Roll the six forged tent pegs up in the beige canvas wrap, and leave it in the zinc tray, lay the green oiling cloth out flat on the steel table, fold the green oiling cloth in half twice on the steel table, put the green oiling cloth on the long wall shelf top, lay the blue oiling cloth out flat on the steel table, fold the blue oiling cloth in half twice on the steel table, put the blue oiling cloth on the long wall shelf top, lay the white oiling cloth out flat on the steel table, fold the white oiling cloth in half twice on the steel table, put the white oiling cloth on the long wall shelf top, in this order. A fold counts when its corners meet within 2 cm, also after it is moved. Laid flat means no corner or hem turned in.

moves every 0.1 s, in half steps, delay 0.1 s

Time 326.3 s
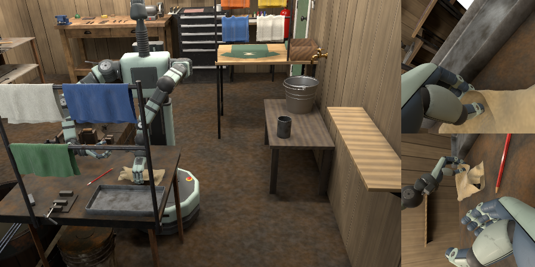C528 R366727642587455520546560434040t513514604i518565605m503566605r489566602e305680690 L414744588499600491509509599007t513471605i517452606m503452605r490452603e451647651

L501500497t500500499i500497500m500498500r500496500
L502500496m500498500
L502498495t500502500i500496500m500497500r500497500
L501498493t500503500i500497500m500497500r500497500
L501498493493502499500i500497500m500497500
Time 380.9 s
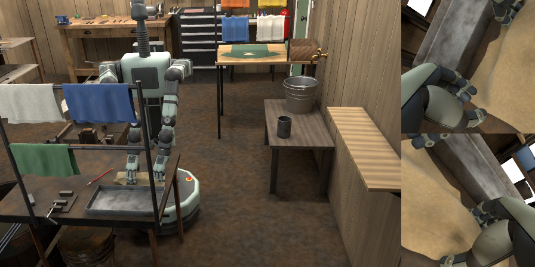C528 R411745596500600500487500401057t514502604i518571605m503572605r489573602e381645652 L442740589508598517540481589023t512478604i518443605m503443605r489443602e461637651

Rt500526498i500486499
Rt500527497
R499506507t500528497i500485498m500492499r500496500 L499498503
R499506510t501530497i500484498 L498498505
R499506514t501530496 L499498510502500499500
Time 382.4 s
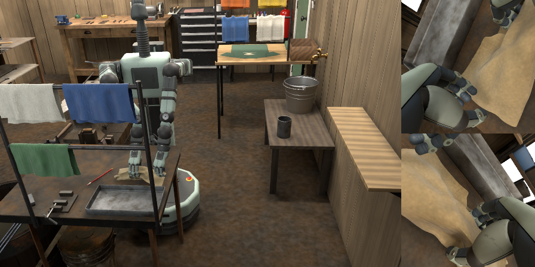C528 R412745607500600499487499401037t514516604i517565605m504565605r489567602e382641653 L442739599510597523540474588023t512478604i518443605m503443605r489443602e459631652

R502504524t500513498i500489499m500494500r500498500 L498498517
R503506521t500513497m500494499r500498500 L496498514502500499500
R503506517t501515497i500487498m500493499r500497500 L499498510
hold
Rt500510498i500490498m500495499
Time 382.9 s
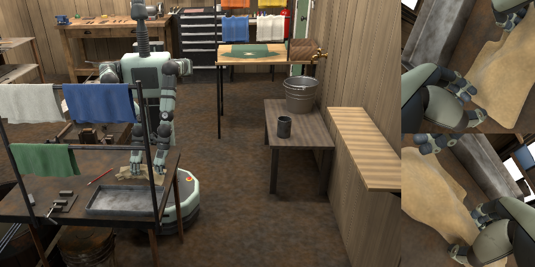C528 R413745610500600499487499401030t513519604i518562605m503562605r489563602e383640653 L442739603511596525539473588023t512478604i518443605m503443605r489443602e459628653

Rt500506499i500492499r500499500
Rt500504499i500494499
Rt500503500i500495500m500497500
Rt500502500
Rt500502500i500496500m500498500
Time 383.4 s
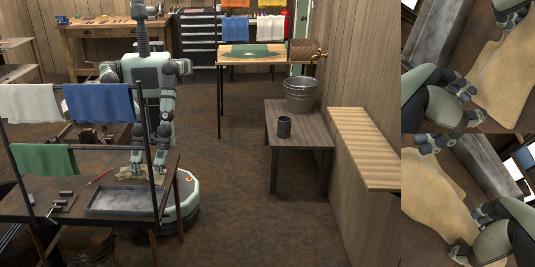C528 R413745610500600499487499401032t513517604i518561605m503562605r489563602e383640653 L442739603511596525539473588023t512478604i518443605m503443605r489443602e459629653

Rt500502500
hold
Rt500502500
Ri500497500
hold
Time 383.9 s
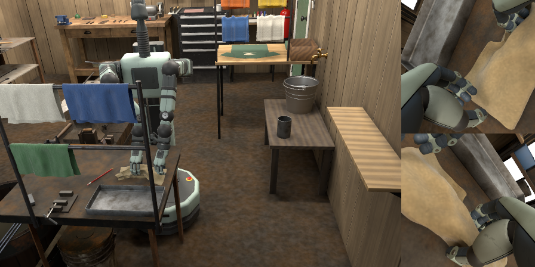C528 R413745611500600499487499401034t513515605i518561606m503562605r489563602e383641653 L442739603511596525539473588023t512478604i518443605m503443605r489443602e459629653

hold
Rt500502500m500499500
hold
hold
R499506507
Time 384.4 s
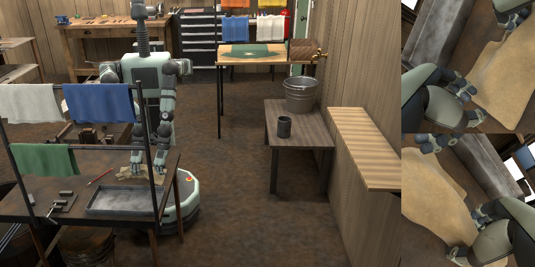C528 R413745611500600500487499401035t513514605i518561606m503562605r489563602e383641653 L442739603511596525539473588023t512478604i518443605m503443605r489443602e459629653

hold
hold
hold
hold
hold
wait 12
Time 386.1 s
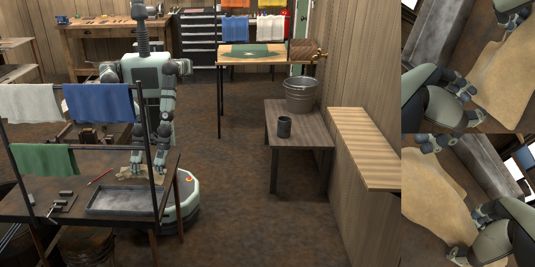C528 R413745611500600499487499401035t513514605i518561606m503562605r489563602e383641653 L442739603511596525539473588023t512478604i518443605m503443605r489443602e459629653

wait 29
L499498503500502500500
R498504505i500498500 L500496500500504500500t500501500i500499500m500499500r500499500
R500502504t500501500i500500499m500501500r500501500 L500496500498506501500
R499500503i500501500 L501494497497508502500t500502500m500499500r500498500
R500498500t500499500i500504500m500504500r500503500 L501492497497512502500i500499500m500499500
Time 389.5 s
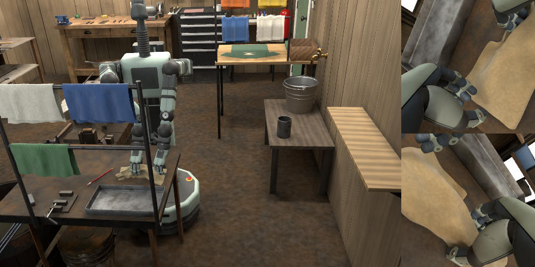C528 R413745611500600500487500401035t513514605i518562605m503562605r489563602e383641653 L442738602512596524543473586024t512479605i518442605m503442605r489442602e459628653

R499496498t500501499i500502500m500502500r500501500 L501492497497512502500i500499500m500498500
R499494498t500497499i500506500m500505500r500504500 L501492497497512502500t500501500i500498500r500499500
Rt500500499i500503500m500501500r500501500 L500492496497510502500t500501500
R500496500t500496500i500504500m500503500r500503500 L498492497497510502500t500502500i500498500m500498500r500498500
R500496500t500498500i500502500m500501500 L498492497498508501500m500499500
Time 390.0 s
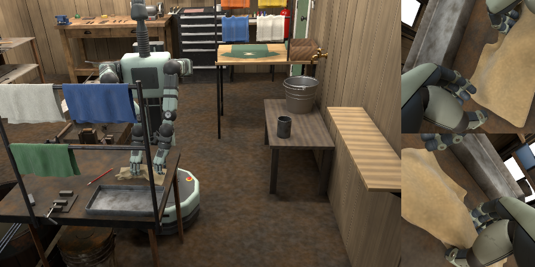C528 R413744610500600501487501401041t513513604i518567605m503566605r489566602e382640653 L442737601512597520552477582028t512480604i518440605m503440605r489440603e461628653

R499496498t500495500i500506500m500504500r500505500 L500492496498508501500t500503500i500498500m500498500r500497500
Rt500499500i500503500m500501500r500502500 L500492496497508502500t500502500i500499500r500499500
R497494499500498500500t500497500i500506499m500504500r500504500 L497494495497506502500t500503500i500497500m500497500r500497500
R497490499502494499500t500499500i500503499m500502500r500501500 L496494493497504502500t500501500i500499500m500499500r500499500
R496484498502492499500t500496500i500505500m500505500r500504500 L496494493497502502500t501503500i500497500m500497500r500497500
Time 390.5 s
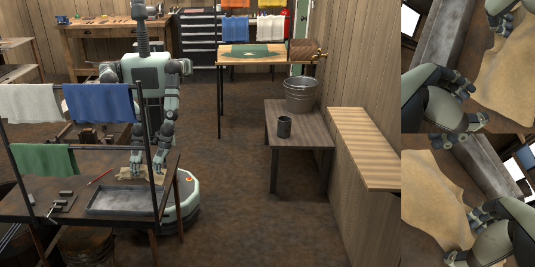C528 R413744610500600501488500401049t513509604i518571605m503570605r489571602e382639653 L442735599512598517557479579033t512483604i518438605m503438605r489437603e462628653

R494480497500492500500t500499500i500499500m500501500r500501500 L497494495497500502500t501502500i500499500m500499500r500499500
R493478495503492501500t500496500i500502500m500504500r500504500 L495496496497500502500t500503500i500497500m500497500r500497500
R491480496507490501500t500498500i500499500m500501500r500502500 L497496495497500502500t500501500i500499500m500499500r500499500
R487480493507488501500t500496500i500503500m500504500r500504500 L497498495497498502500t500502500i500498500m500498500r500498500
R485480494509488500500t500499500i500501500m500501500r500501500 L496498498
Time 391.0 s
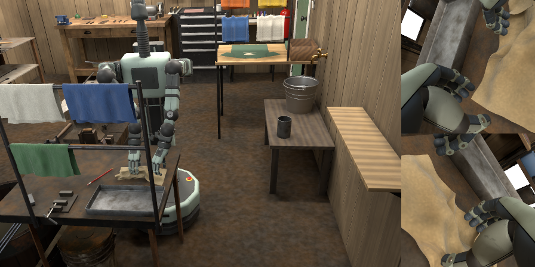C528 R411739608499600504497504400058t513504604i518574605m503574605r489575602e377633653 L441734597510599514558483579039t513486604i518435605m503435605r489434603e463628653

R483480494509488500500t500498500i500502500m500502500r500501500 L496498498498496501500t500502500i500498500
R480480493509488500500t500499500i500500501m500500499 L496498498m500499500r500499500
R481482495509490500500m500500499 L497500499498498501500
R484486495506492499500i500499500m500499500 L497500499497498502500t500501500
R486488496504494500500m500500501 L498498501
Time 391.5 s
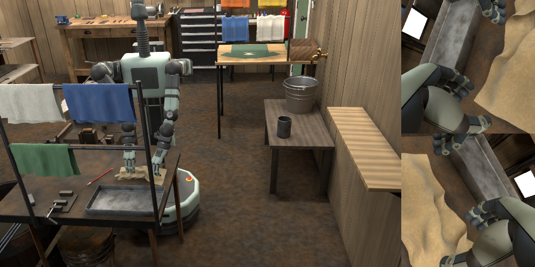C528 R407734606498599512507512401061t513502604i518576606m503576605r489576602e371628653 L440734595509599512557485581043t513488604i518433605m503433605r489433603e462628652

R493492499503496501500
R496496500
hold
hold
hold
R502500503502500499500i500501500 L499500503t500501500i500499500m500499500r500499500
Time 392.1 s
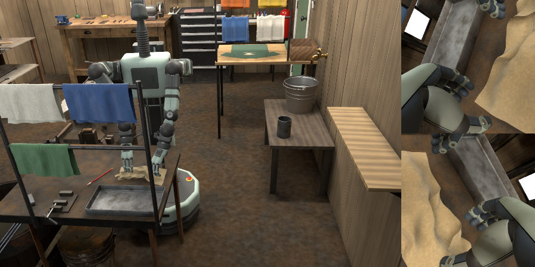C528 R405733605498599514510514401061t513502604i518575605m503576606r489576602e370628654 L440734595508599512556486582044t512489604i518433605m503433605r489433603e463628652

R502500503504500500500t500499500i500502500m500502500r500502500 L500500504502500499500i500498500m500498500r500498500
R505498504507500501500t500498500i500503500 L503502505t500503500i500497500m500497500r500497500
R507498505507500501500t500499500i500501500 L506504506503500498500t500501500i500499500m500499500r500498500
R510502506510500501500t500496500i500504500m500504500r500504500 L508508509503500498500t500504500i500496500m500496500r500496500
R510504506514500501500t500498500i500501500m500502500r500502500 L508508509504500495500t500502500i500499500m500499500r500499500
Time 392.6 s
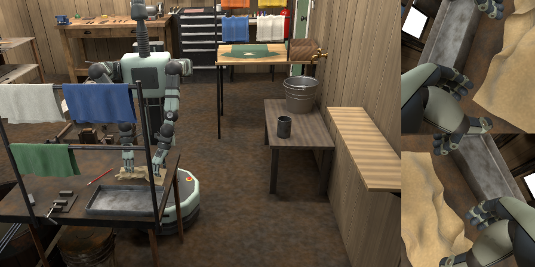C528 R406733606498598519510519402064t513501604i518578605m503578606r489578602e370628654 L441735596509599514556484581048t512491604i518430605m503431605r489430602e463629652

R509504504514500501500t500496500i500504500m500504500r500504500 L507508508504500495500t500505500i500496500m500496500r500496500
R508504502514500501500t500498500i500502500m500502500r500501500 L504508507505498497500t500502500i500499500m500499500r500499500
R506506503514500501500t500496500i500505500m500505500r500504500 L504510507503498498500t500504500i500496500m500496500r500496500
R505508504513500502500t500498500i500501500m500502500r500502500 L504510507503500498500t500501500i500498500m500498500r500498500
R504508502513500502500t500496500i500504500m500504500r500505500 L503510505505500497500t500504500i500496500m500495500r500495500
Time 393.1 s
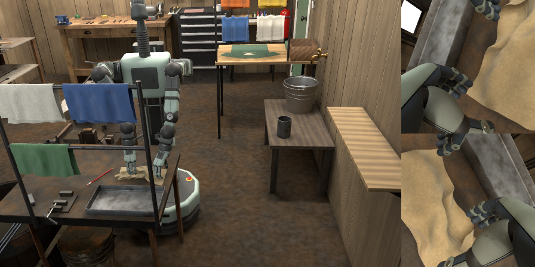C528 R409735607497594533509533406076t512495604i518584605m503584606r489584602e374632653 L443738598512598518555479581058t512496605i518425605m503426605r489425603e462631652

R503508501512500500500t500495499i500504499m500505499r500505500 L500512504505500497500t500506500i500494500m501494500r500494500
R501512502509500500500i500504499 L499514503
R499516503 L499516503m500497500
R499522503m500501500 L501516502
R498522501 L501516502
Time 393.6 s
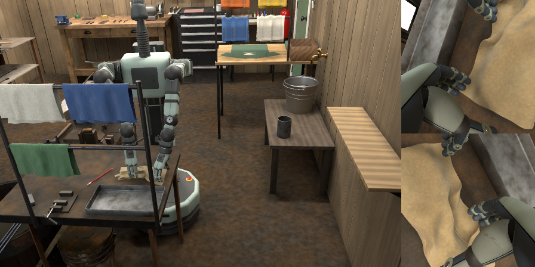C528 R409738607496592540509540409081t512490603i518588604m503589605r489589602e375636652 L443742598513597520555476580070t512502605i518420605m503420605r489419603e462634651

R499518503 L499512503
R499512503 L499510503
R498506501 L498504501
R500504500 L500504500
R498504497 L500504496
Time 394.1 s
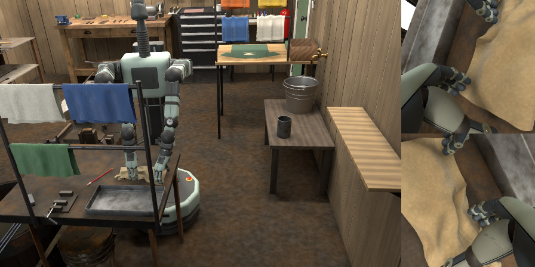C528 R409742607496592539509539408081t512490603i518588604m503588605r489589602e376639652 L443744598513597520555476580069t512502605i518420605m503421605r489419603e462636651

R497504495 L499504494m500498500
R498502492m501502500 L500504491
R497502490 L500504491m500497500
R496502489 L500504491i499499500
R497502490m500504500 L500504491
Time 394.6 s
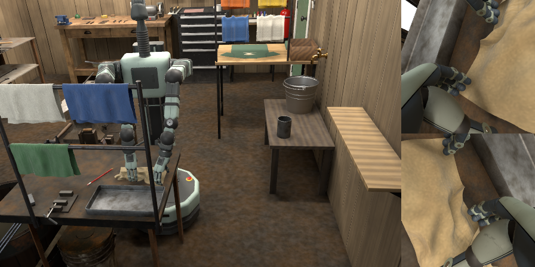C528 R409742605496592539509539408081t512490603i518588604m504587605r489589602e376641652 L443744595513597519555477580069t512502605i518420605m503420605r489419603e462638650

R499502494 L499504494i499498500
R498502497 L501504497m500497500
Rm499504500
Rm499505500 Li500499499
Li501499499
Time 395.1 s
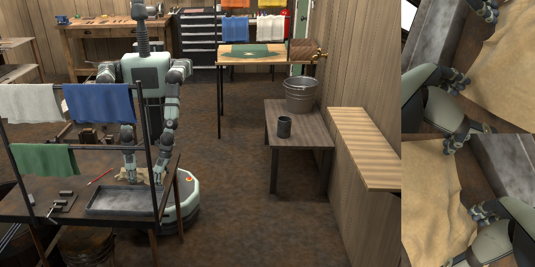C528 R409742603496592539509539408081t512490603i518588604m504587605r489589602e377642652 L443744593513597519555477580071t512502605i517419606m503419605r489419603e462640650

Lm500498501
Rm500505500
R498502504 Li500501500m500498501
R498500504
R499496503 Li500501501
R499490503m500504499 L500504504
R499488503m500502499
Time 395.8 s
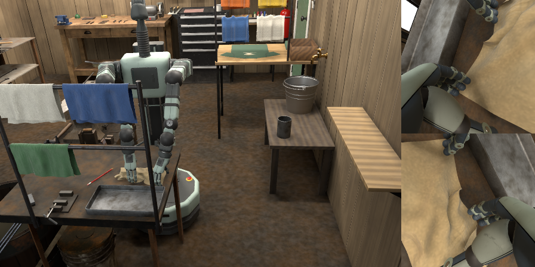C528 R409741603496592539509539408081t512490603i518588604m503592605r489589602e377641652 L443744593513597519555477580070t512502605i518419605m504420605r489419603e462640650

R499488503498500501500t500501500m500497499
R500492504493504499500m500496500
R503496510486506499500i500499500r501499500
R505498513483508498500t500501500m500497500
R509498516483508498500t500501501i500499501r500499500
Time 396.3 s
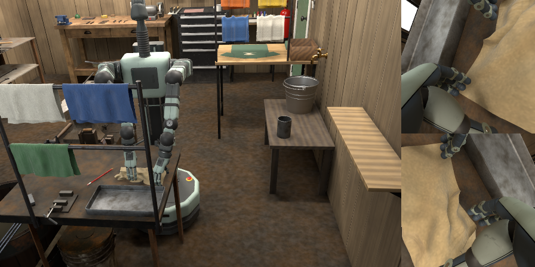C528 R409739604498595533507533406081t512491603i518587605m503589605r490588602e376638652 L443744593513597519555477580070t512502605i518419606m504420605r489419603e462639650

R511498519482508501500r500499500e496496500 L500504504
R511500519482508501500t500501501i500498501m500498501r500499500e503498501
R510500517483508498500r500499500
R511500515483508498500t500502500r500499500
R509502511484508500500m500499500r500499500
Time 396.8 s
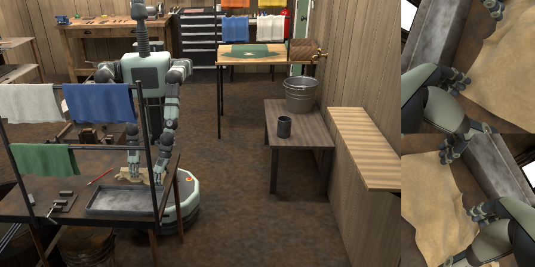C528 R413739608501599515499515401080t513493604i518585605m503586606r490586602e377635653 L443744593513597519555477580070t512502605i518419606m504420605r489419603e462639650

R505504509485508502500t500501500
R503508510485508502500t500503501i500501500r500499500 Lm499497500
R505510509487508501500t500501501m500499500
R503512505487508501500t500502501m500501500r500499500
R502512503487508501500t500507501i500498501m500499500r500499500
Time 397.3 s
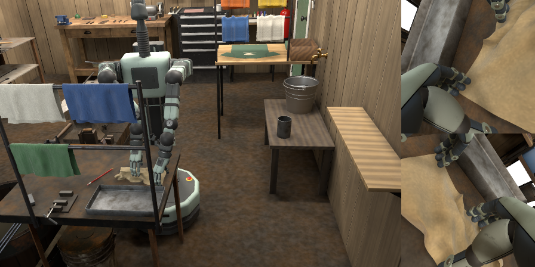C528 R414741609501600503492503400078t513495605i518585605m503585606r490585602e380637653 L443744593513597519555477580070t512502605i518419606m503419605r489419603e462639650

R500510504t500499500i500501500
R499510503t500498500i500499500m500500499
R498512501t500508501i500495501m500497500
R498512501t501521502i500490502m500494500r500496500 Li500500499
R501510502t501525501i500490502m500493501
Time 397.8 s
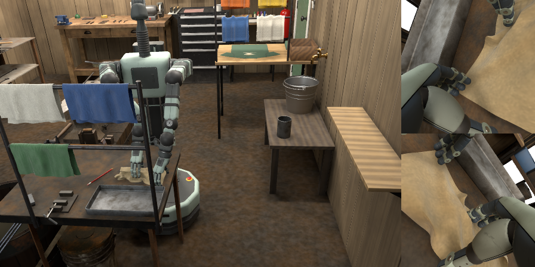C528 R414745609500600499489499401067t513502606i517579607m503583605r490584602e383640653 L443744593513597519555477580070t512502605i518419606m503419605r489419603e462640650

R501510502t500489498i500507498m500502500r500501500e491518496
R499510503t500490498i500508498m500499500r499500500e485520494 Lm500497501
R498508501500500500500t500494499i500504499r500496500e491516496 Li500500501
R498502501t500493498i500503499m500503500r500501500e494510497
R499502503i500502499m500504500
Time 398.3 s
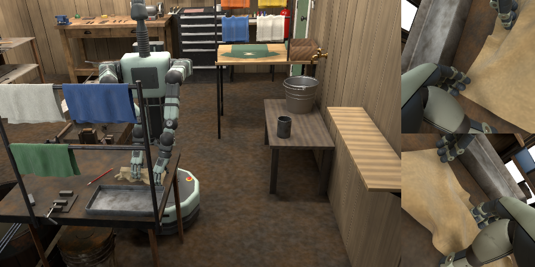C528 R414746609500600498489498401068t513501606i517582606m503581605r489581602e381644652 L443744593513597519555477580070t512502605i518419605m503419606r489419603e462639650

Rm500505500
hold
Rt500499500 Lm500497500
Ri500499500m500502500
hold
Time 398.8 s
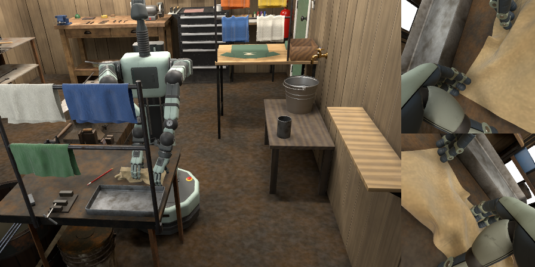C528 R414746609500600498489498401077t513495604i518584605m503584605r489584602e381644652 L443744593513597519555477581070t512502605i518419606m503419605r489419603e462640650

Rt500503500i500497500m500498500r500498500
Rt500505500i500495500m500495500r500496500
Rt500505500i500495500m500495500r500496500
Rt500505500i500495500m500494500r500496500
Rt500505500i500494500m500494500r500496500
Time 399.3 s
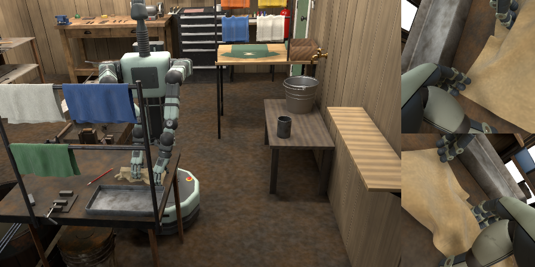C528 R414746609500600498489498401067t513500605i517579605m503581605r489581602e381644652 L443744593513597519555477580070t512502605i518419606m503419605r489419603e462640650

Rt500505500i500494500r500495500
Rt500505500i500494500m500494501r500495500
Rt500505500i500494500m500495501r500495500
Ri500494500m500495500r500495500
Rt499505500i500494500m500495500r500495500
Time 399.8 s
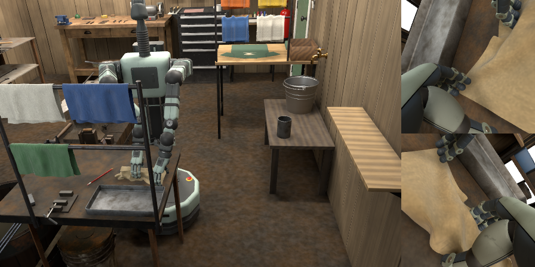C528 R414746609500600498489498401057t513505604i517573605m503575605r490575602e381644652 L443744593513597519555477580070t512502605i518420606m503419605r489419603e462639650

Rt499500500i500494500m500495500r500495500
Rm500495500r500495500
Rm500495500r500495500
Rt500502500i500495500m500495500r500495500
Rt500502500i500495500m500495500r500495500
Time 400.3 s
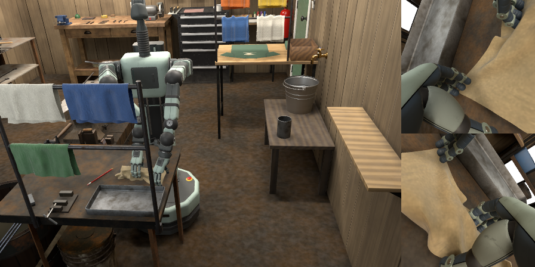C528 R414746609500600498489498401057t513501604i517570605m503571605r489571602e381644652 L443744593513597519555477580070t512502605i518420606m503419605r489419603e462639650

Ri500495500m500495500r500495500
Ri500495500m500495500r500495500
Rm500495500r500495500
Rt499503500i500495500m500495500r500495500
Rm500495500r500495499
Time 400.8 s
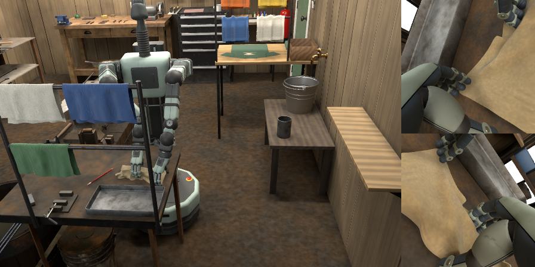C528 R414746609500600498489498401056t514500604i517568605m503568606r489568603e381644652 L443744593513597519555477580070t512502605i518420606m503419605r489419603e462639650

Ri500495500m500495500r500494499
Rm500499500
Rt499503501i500495500r500499500
hold
Rt499503501
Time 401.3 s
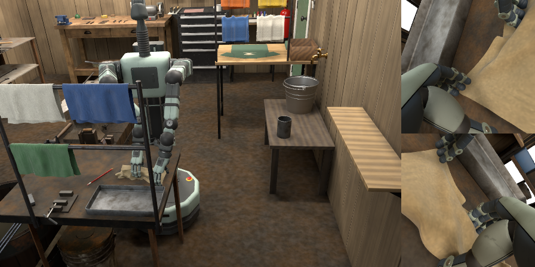C528 R414746609500600498489498401056t514498604i517567606m503568606r489567602e381644652 L443744593513597519555477580070t512502605i518420606m503419605r489419603e462640650

Rt499505500i500498499m500499499
Rt500516501i500492499m500495499r501498499 Lm499498500
Rt500528498i500486497m501492498r501496499
Rt501533497i500483497m501491498
hold
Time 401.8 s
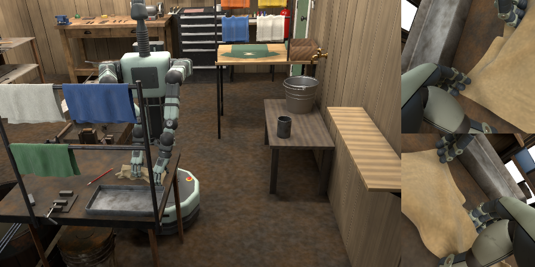C528 R414746609500600498489498401053t514501605i517566605m503567605r490567602e381644652 L443744593513597519555477580070t512502605i518420606m503419605r489419603e462640650

Rt500526498i500486498r500497500 Li500500499m500498500
Rt499520499i500489498m500493499
Rt499513500i500492499m500495500r500498500
Rt499507500i500495500m500497500r500499500
hold
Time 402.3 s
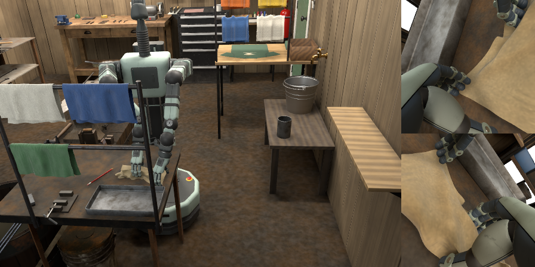C528 R414746609500600498489498401053t514501605i518566605m504567605r490566602e381643652 L443744593513597519555477580070t512502605i518420605m503419605r489419603e462640650

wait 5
Lm500499501
hold
hold
hold
hold
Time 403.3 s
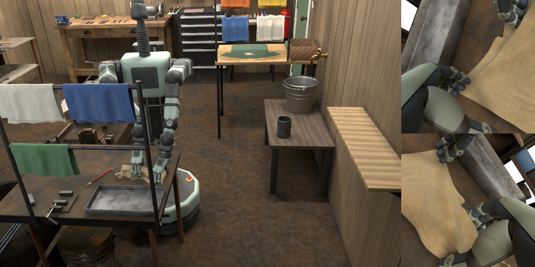C528 R414746609500600498489498401053t514500604i518566606m504567605r490566602e381643652 L443744593513597519555477580070t512502605i518420605m503419605r489419603e462640650

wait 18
Lm501498501
hold
hold
Lm500498500
hold
hold
hold
hold
hold
hold
Lm499498500
hold
hold
L500500504
L500496504
L499490503m500499501
L499484503
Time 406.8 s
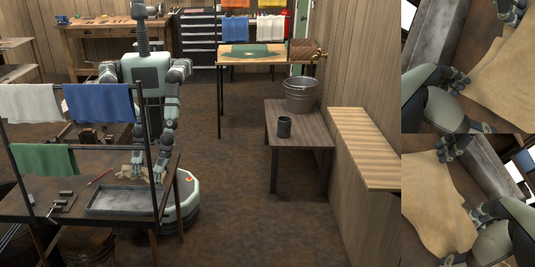C528 R414746609500600498489498401054t514500604i518566606m504567605r490566602e381643652 L443744594513597520555476580071t512502605i518420605m503418605r489419603e462639650

L499478503m500502500
L499478503t500499500i500501501m500501500
L505480504497506502500m500499499r500501500
R498502504 L511482507491512505500t501494501i500506501m501500500r500502500
R498500504 L520486511491514508500t500499500i500501500m500501500r501500500
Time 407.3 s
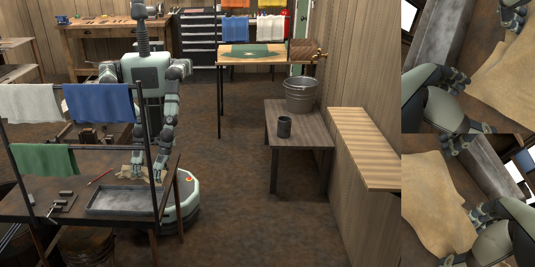C528 R414746609500600498489498401054t514500604i518566606m504567605r490566602e381643652 L444739594513598518557478579069t512501605i518420606m503418605r489420603e463634651

R499498503 L527486515489514509500t500498500i500502500m500505500r500503500
R499494503t499509501 L531488519489514509500
R498490504 L533490522491514508500t500495500i500503500m500501500r500503500
R498490504t499510500i500494499m500496499 L532492521491514508500t500501500i500499500m500501500r500500499
R498492501t499510500r500499500 L529494518492514509500t500499500i500502500m500504500r500502500
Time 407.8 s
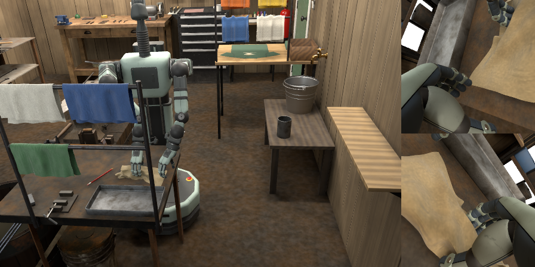C528 R414745609500600498489498401050t514503605i518564606m504566605r490566602e380642652 L450736597507599508567489573062t513497605i518424606m503422605r489423603e470630652

R500492500t499510499i500494499m500496499 L526498517492514509500t500494500i500503500m500503500r500502500
R500492500t500511499i500494499m500495500r500498500 L523500517490514510500t500501500i500499500m500501500
R498492501t500511499i500493499m500494500 L522500518491514512500t500499500i500501500m500502500r500502500
R498490501t501511498i500492499m500493500r500498500 L522500518491514512500t500498500r500503500
R498490501m500494500 L521500516491514512500t501487500i500507500m500504500
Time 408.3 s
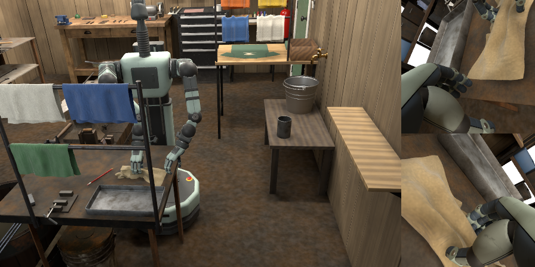C528 R414743609500600498489498401025t513518604i518554604m504557604r490564602e380640653 L458736602497600498577504563058t512495605i518425606m503425605r489426602e483631653

R498492501t500507499i500494500m500494500r500498500 L518498515491514512500t500500499i500500499m500502500r500502500
R497494502t500505500i500495500m500495500 L515498514493512511500t500501500i500502500m500502500
R497494502t500505499i499495499m500495499r500498500 L512500514493510508500t500501500m500502500r500501500
Rt500505499i499495499m500495499 L508500509494508506500
R499496503t500505499i500496500m500496500r500498500 L505498504498506504500t500499500
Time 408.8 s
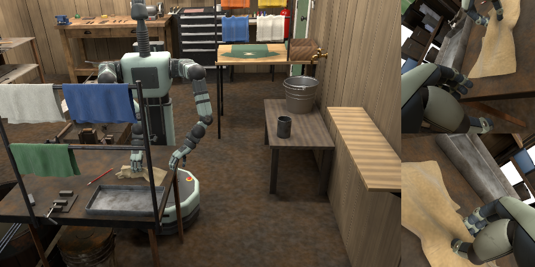C528 R414741609500600498489498401007t514528602i517545603m504549604r490561602e380639653 L462736605487599491583516554050t513491605i518429606m503429605r489428602e490635654

Ri500497500m500497500 Lt500502500
Rt500504499i500496499m500497500r500498500
Ri500495499m500497500 L498498504
Rt500504499m500497500
Rt500505499i500495499r500498500
